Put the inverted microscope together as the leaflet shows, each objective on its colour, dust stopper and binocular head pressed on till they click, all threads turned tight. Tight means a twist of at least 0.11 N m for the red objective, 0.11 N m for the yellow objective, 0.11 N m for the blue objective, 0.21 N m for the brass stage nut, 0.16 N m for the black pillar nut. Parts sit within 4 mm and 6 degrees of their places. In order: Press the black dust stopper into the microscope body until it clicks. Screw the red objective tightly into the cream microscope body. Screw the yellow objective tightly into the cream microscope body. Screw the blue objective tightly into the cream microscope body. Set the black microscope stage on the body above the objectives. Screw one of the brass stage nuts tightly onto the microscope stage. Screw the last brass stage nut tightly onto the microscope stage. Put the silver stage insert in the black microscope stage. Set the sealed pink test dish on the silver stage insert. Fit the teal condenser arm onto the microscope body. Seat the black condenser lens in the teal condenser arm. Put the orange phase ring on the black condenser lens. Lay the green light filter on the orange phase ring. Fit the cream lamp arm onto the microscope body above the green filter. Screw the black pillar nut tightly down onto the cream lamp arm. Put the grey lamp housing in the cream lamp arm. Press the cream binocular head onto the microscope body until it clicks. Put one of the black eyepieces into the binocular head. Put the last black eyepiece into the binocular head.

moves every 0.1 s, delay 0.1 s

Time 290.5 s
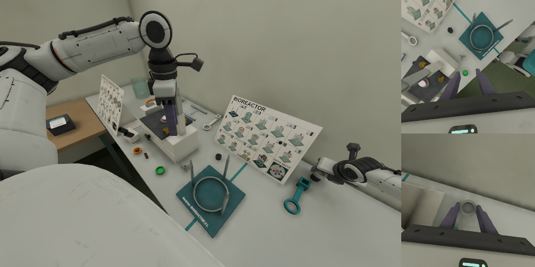C542 R639638332533582547581501441050e604550234 L476572335500600500511500401048e404522321 E536542

R500484499
R498481494498500501500 L500500500
R495483485496500503500e510480492
R490483473493500505500e514477485
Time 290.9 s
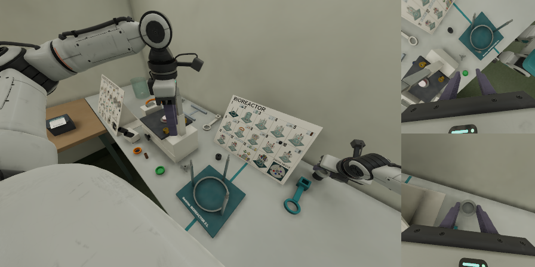C542 R638632331533583545581500441050e606546232 L476572335500600500511500401048e404522321 E536542

R485482462491500507500e517476478
R483480457489500508500
R483480454488500508500
R482480453488500509500
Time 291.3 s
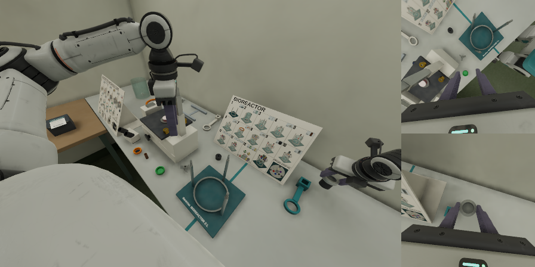C542 R632625316525591534581500441050e612536223 L476573335500600500511500401048e404523321 E536542

R481479453488500509500
R481479454488500509500e507483478
R482479454488500508500e505483480
R483479455488500508500
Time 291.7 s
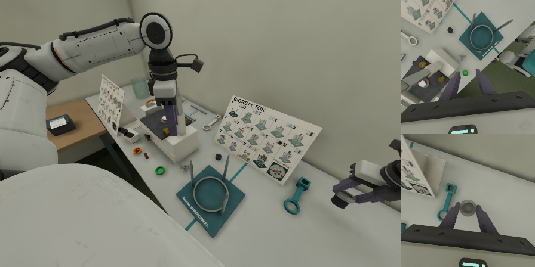C542 R623614293511598516581500441050e618526209 L476573335500600500511500401048e404523321 E536542

R484481458488500508500
R487485467491500506500
R491490478494500504500
R496495489
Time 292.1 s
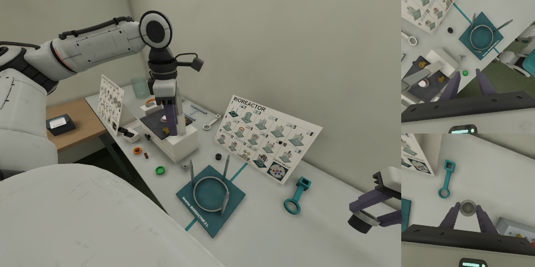C542 R618607278503600503581500441050e619524203 L476572335500600500511500401048e404522321 E536542

R498498497498500501500
hold
R500500500
hold
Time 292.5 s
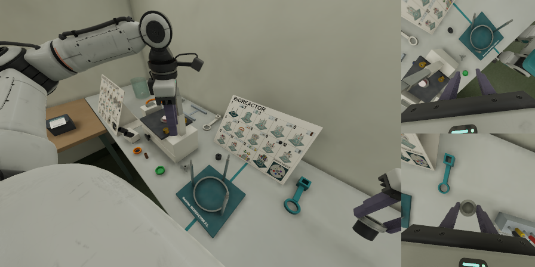C542 R616605275500600499581499441050e619523202 L476572335500600500511500401048e404522321 E536542

hold
B500500498
B499500492
B498500483
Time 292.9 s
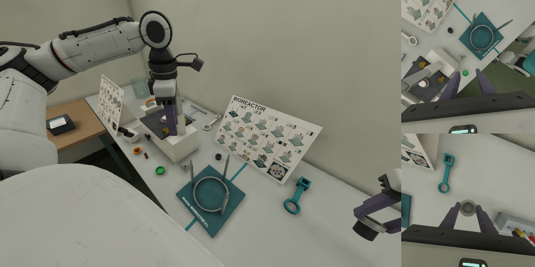C542 R616606275500600499581499441050e619523202 L476572335500600500511500401048e404522321 E536542

B496500473
L501500500 B495500464
R501499499 B494500456
L501500500 B493500449
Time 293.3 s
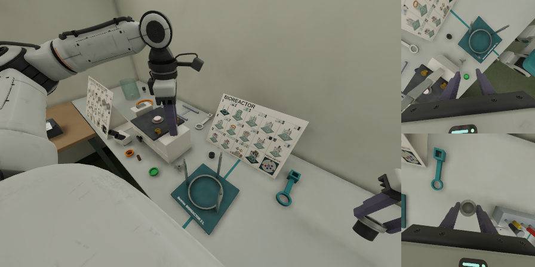C542 R617606275501600499581499441050e619523202 L476573335500600500511500401048e404522321 E536542

R500500499 B492501443
B492501437
B491501431
B490500427
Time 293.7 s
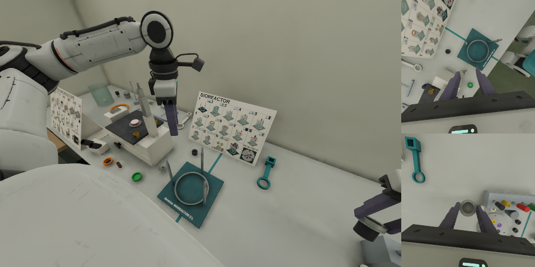C542 R617606275500600499581499441050e619523202 L476573335500600500511500401048e404522321 E536542

B490500424
R500499499 B490501422
L501500500 B490501421
R500499500 L500500500 B490501422
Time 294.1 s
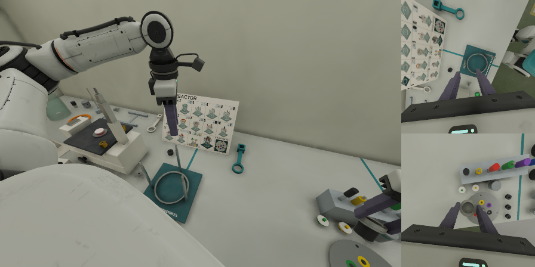C542 R617606275500600499581499441050e619523201 L476573335500600499511500401048e404522322 E536542

B489501423
B490501425
B491500428
B491500432
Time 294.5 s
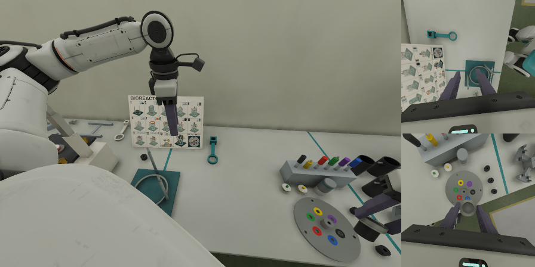C542 R617606275500600500581499441050e619523201 L476572335500600499511500401048e405522322 E536542

B491501437
R499499500 B492501444
B494500451
B495500458
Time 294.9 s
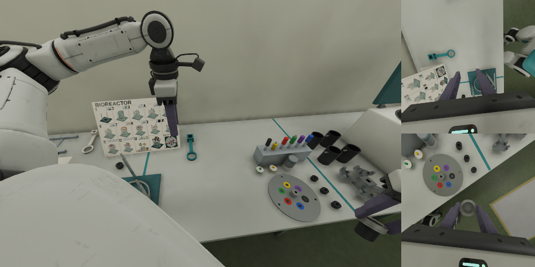C542 R617606275500600500581499441050e619523201 L476572335500600500511500401048e405522322 E536542

R500500501 L500500500 B496500466
B496500475
B498500484
R499500501 L498500500 B499500493
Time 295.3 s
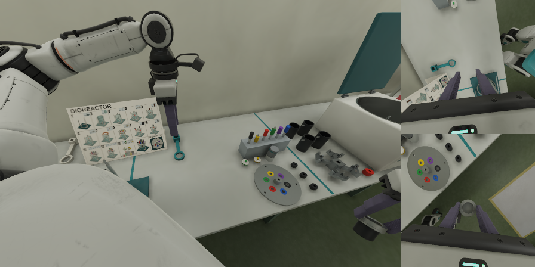C542 R617606275500600499581499441050e619523202 L476572335500600500511500401048e404522322 E536542

hold
hold
R500499500 L500500500
hold
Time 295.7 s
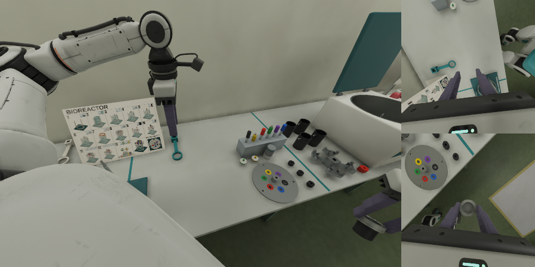C542 R616606275500600499581499441050e619523202 L476572335500600500511500401048e404522321 E536542

hold
hold
L498507507500505500500
L495516515500511500503
L493524523500518500500
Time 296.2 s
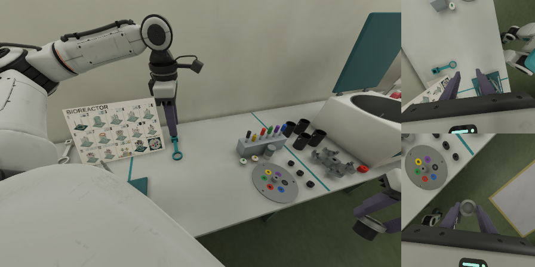C542 R616606275500600499581499441050e619523202 L475575337500600500505500400048e404523321 E536542

L492530529500523500505
L490534533500525500500
L490535534501525500500
L490535534501525499500
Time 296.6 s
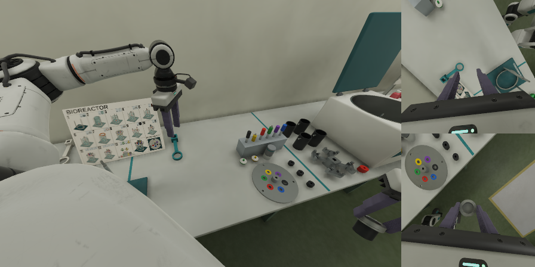C542 R616606275500600499581499441050e619523202 L471589350499600499471499404053e403527321 E536542

L490534534501526499503
L490534534501526500500
L491535534501526500500e511503507
L491535534501526499500
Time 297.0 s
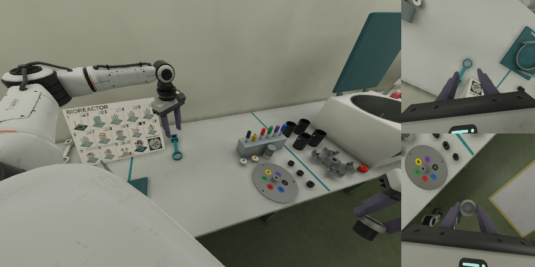C542 R616606275501600499581499441050e619523202 L467604366500600499436499423056e405531323 E536542

L491533534501526499504
L491534534501526500500
L491534533501525500500
L493533528501522499500
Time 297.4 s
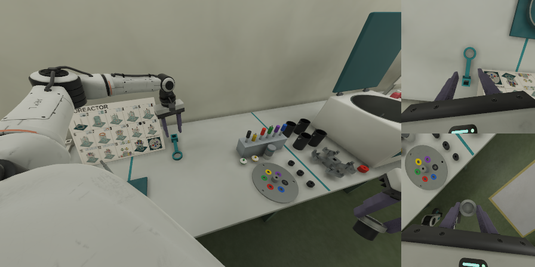C542 R616605275501600499581499441050e619523202 L462619381499600499411499454060e412534327 E536542

L495530522501517499500
L497524513501510500500
L500518506501504500500
L501509502
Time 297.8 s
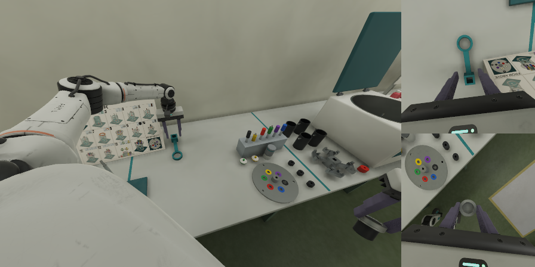C542 R616605275500600499581499441050e619523202 L460633389500600499403500474060e420541331 E536542

hold
L500500500501500500500
hold
hold
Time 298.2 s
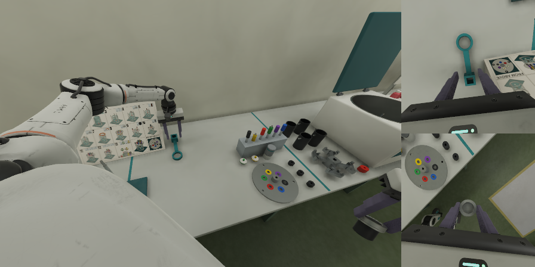C542 R616605275500600499581499441050e619523202 L460633389500600500403500474060e420541331 E536542

hold
L500509500
L499520500500500500496
L499526500e509507502
L500526501500500500475
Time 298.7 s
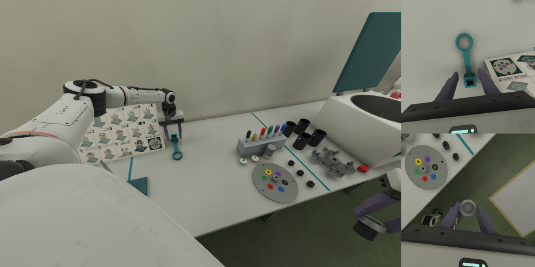C542 R616605275500600499581499441050e619523202 L460638389500600500403500474060e421543331 E536542

L500522500
L499517500
L500508500
hold
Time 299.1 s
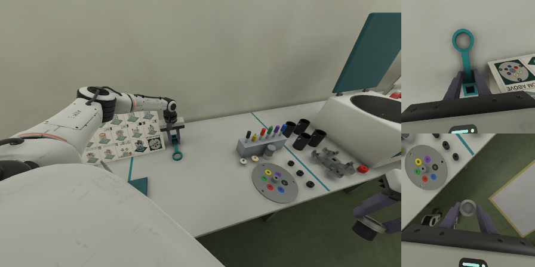C542 R616606275500600499581499441050e619523202 L460649389500600500403500474035e425548331 E536542

hold
L499500500500500500465
hold
L500500500
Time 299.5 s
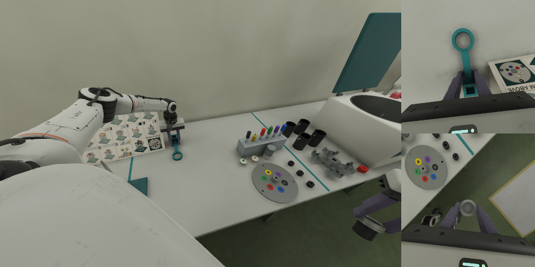C542 R616606275500600499581499441050e619523202 L460649389500600500403500474025e425548331 E536542

hold
hold
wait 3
R497492493 L500492500
R495482486 L501484500500499500500
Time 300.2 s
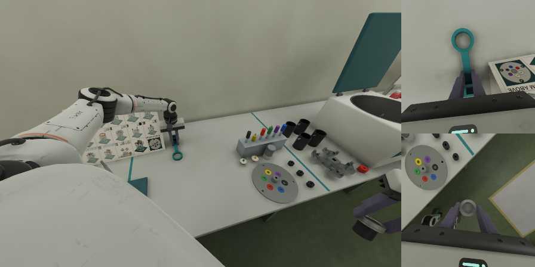C542 R616606275500600499581499441050e619523202 L460649389500600500403500474019e425548331 E536542

R492472478 L505478497500495499500
R490466472 L510475492500489500500
R489462469 L517471488500481500500
R489461468500500501500 L523467484500475500500
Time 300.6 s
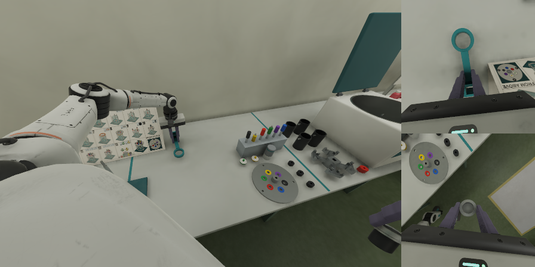C542 R613593264501600500581499441050e620519188 L463638387500600500407500462019e421542331 E536542

R489463468e498497482 L525466482500472500500e498483500
R489466471e496492474 L526466482499471500500e501483501
R492474477e495491479 L525466483499471500500e503486501
R494481484e497496487 L525466482499471500500e504487501
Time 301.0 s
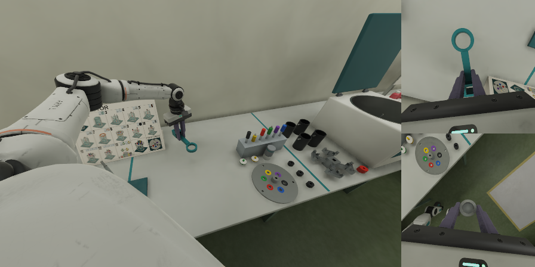C542 R608579253501600500581500441050e619517178 L473625380500600501428501431019e420536331 E536542

R497490493 L526466482500472500500
L527466482500472500500
R500500500 L526466483499471500500
L526466483499471500500
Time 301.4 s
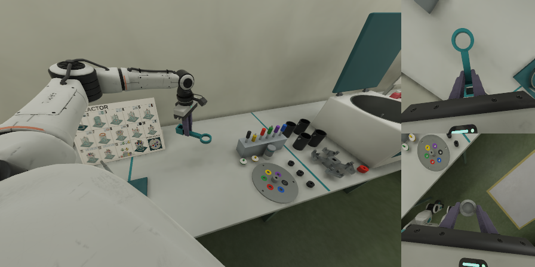C542 R607573249500600500581500441050e618515175 L486608371500600501469501405019e423529331 E536542

L526466482500471500500e514484502
L525466482500471500500e514482501
L524467483499472499500e515484501
L523469484499474499500e516486501
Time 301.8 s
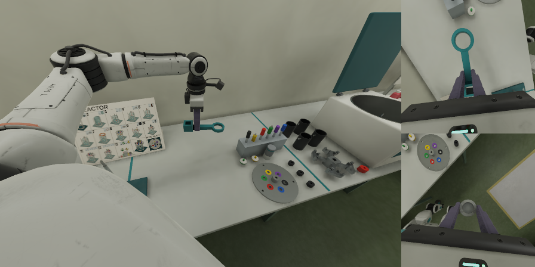C542 R607573248500600500581500441050e618515175 L497593363500600501513501401019e430522332 E536542

L518476488500480500500e513488500
L512484492500487500500
L506492496500493500500
hold
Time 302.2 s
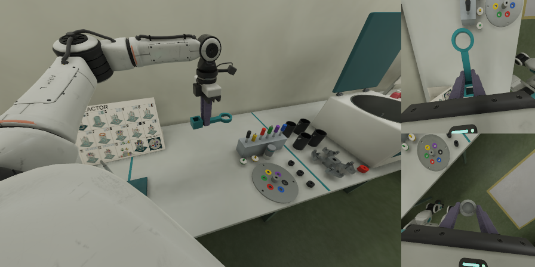C542 R607573249500600500581500441050e618515175 L504583358500600500539501408019e434518332 E536542

L500500500
hold
hold
B495500500
B486500500
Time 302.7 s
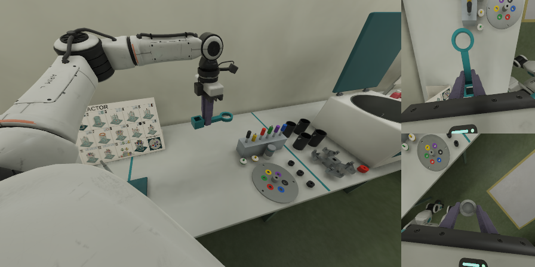C542 R607573248500600500581500441050e617515174 L504583358499600500540501408019e434518332 E536542

B475500501
B465500501
B457500501
B450500501
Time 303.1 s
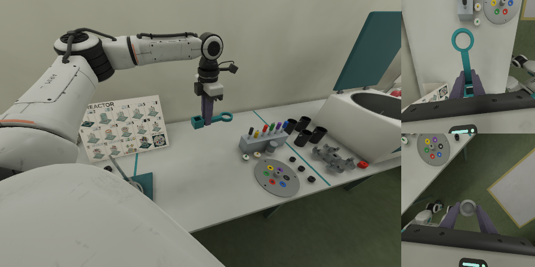C543 R607573248500600500581500441050e618515175 L504583358499600500540501408019e434518332 E536542

B444500501
B440500501
B436500501
B434500501
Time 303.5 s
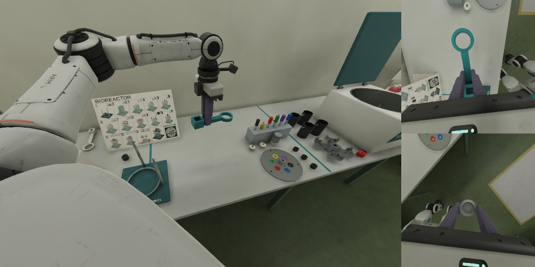C542 R607573249500600500581500441050e618515175 L504583358499600500540501408019e434518332 E536542

B434500501
B436500501
B439500501
B444500501
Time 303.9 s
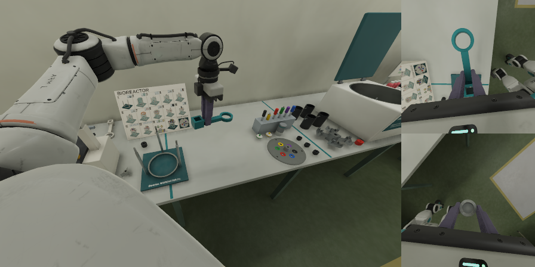C542 R607573249500600500581500441050e618515175 L504583358499600501540501408019e434518332 E536542

B450500501
B457500500
B465500500
B473500501
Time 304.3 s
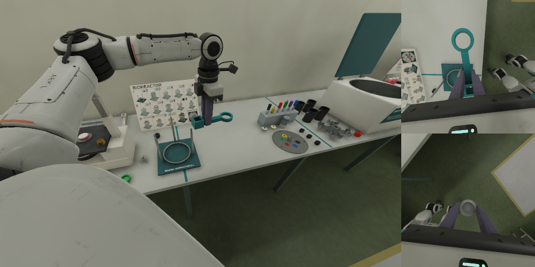C542 R607573249500600500581500441050e618515175 L504583358500600501540501408019e434518332 E536542

B483500501
hold
B499500504
B500500512
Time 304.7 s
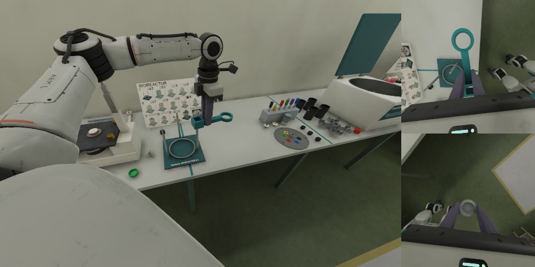C542 R607573249500600500581500441050e618516175 L504583358500600501540501408019e434518333 E536542

B500500521
R499499500 B500500530
L499500500 B500500538
B499500546
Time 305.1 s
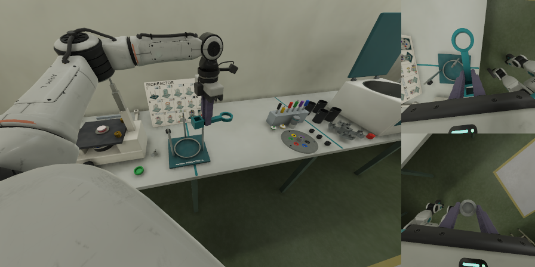C542 R607573249500600500581500441050e618515175 L504583358499600501540501408019e434518332 E536542

R499499500 L499499500 B499500553
R499499500 B499500560
B500500565
L499500500 B500500570
